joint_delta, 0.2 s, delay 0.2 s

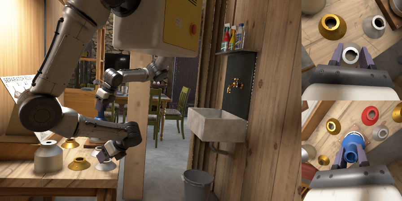R joints 46 37 -89 120 24 -81 -99, 391 -110 194, 39 4 -92, 10 -99 0, 30. L joints 21 21 -113 102 -31 -92 -66, 189 50 43, 72 0 -70, 1 -100 0, 45. Torso joints 581. Base. Camera -402 655 404, 54 -83 -14, -83 -55 7

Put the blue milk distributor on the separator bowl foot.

R466485480429457561501470 L500500500500500500500491 B500500500
